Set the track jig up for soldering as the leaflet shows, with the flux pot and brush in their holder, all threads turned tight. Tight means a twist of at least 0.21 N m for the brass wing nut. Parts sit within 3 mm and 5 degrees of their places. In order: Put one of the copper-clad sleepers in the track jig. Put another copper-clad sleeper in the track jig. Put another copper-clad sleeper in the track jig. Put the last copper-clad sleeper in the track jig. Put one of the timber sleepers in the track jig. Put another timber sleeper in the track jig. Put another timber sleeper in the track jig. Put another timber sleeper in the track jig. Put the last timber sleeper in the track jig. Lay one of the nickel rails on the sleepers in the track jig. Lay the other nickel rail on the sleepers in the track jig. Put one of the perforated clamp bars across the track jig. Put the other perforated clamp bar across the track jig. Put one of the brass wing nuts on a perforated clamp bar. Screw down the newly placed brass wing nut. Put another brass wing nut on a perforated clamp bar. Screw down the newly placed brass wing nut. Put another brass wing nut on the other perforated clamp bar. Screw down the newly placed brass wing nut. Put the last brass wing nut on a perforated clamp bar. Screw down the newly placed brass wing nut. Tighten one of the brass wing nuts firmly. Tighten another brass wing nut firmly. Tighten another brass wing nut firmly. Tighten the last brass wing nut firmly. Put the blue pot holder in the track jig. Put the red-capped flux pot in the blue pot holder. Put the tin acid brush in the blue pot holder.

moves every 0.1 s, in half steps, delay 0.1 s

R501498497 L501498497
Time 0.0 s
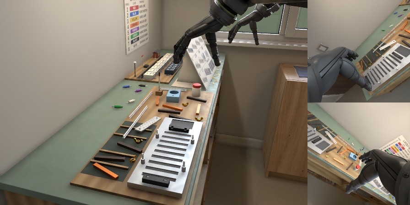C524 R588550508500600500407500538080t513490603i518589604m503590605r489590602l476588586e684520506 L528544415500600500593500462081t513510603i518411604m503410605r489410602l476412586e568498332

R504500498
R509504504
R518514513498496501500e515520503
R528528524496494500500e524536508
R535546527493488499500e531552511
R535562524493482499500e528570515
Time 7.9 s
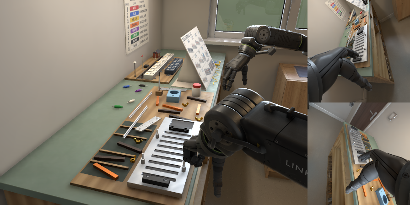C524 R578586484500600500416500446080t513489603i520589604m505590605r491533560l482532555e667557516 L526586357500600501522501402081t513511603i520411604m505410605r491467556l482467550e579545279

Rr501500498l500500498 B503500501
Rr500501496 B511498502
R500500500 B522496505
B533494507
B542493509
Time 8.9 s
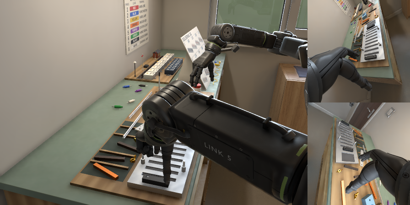C524 R546587496501600500419500442080t513489603i520589604m505590605r491534555l482533550e634557532 L501587367500600501527501404081t513511603i520411604m505410605r491467556l482467550e558545291

B540493509
B531494506
B520497504
hold
hold
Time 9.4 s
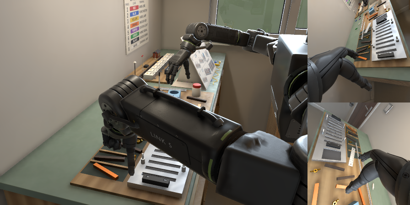C524 R526587503501600500420500440080t513489603i520589604m505590605r491534555l482533550e613557542 L484587373500600500530500404081t513511603i520411604m505410605r491467556l482467550e544545298

hold
hold
hold
hold
hold
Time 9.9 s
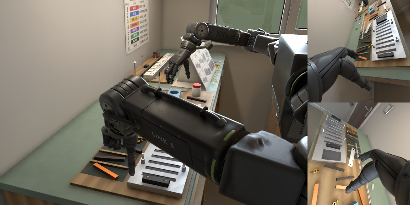C524 R527586503500600500420500440080t513489603i520589604m505590605r491534555l482533550e612557542 L485586372500600501530501404081t513511603i520411604m505410605r491467556l482467550e544545298

hold
hold
R502488499e497490499 L502488499e497488503
R500472500e497474499 L500472500e496472502
R500454500e497456499 L500454500e498454501
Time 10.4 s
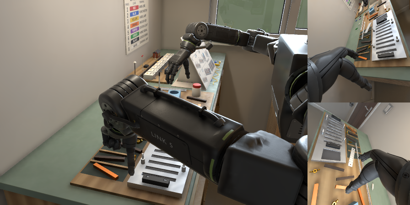C524 R526586503500600500420500440080t513489603i520589604m505590605r491534555l482533550e612557542 L485586372500600501530501404081t513511603i520411604m505410605r491467556l482467550e544545298

R502442499e497444499 L502442499e498442501
R504440498e498442501 L504440498e498440501
R504448498e498448501 L504448500e498446501
R503466501e498464501 L503466501e496462502
hold
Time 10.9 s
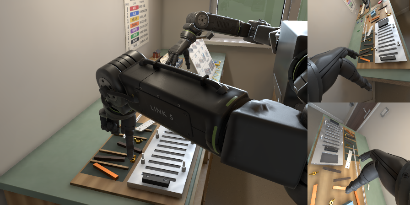C524 R526575503500600500420500440080t513489603i520589604m505590605r491534555l482533550e612546542 L485576372500600501530501404081t513511603i520411604m505410605r491467556l482467550e544534298

hold
hold
hold
R500516504500496500500t500504501i500494501m500496500 L502512499
R498536512500490500500t500509501i500488501m500491500 L501530497
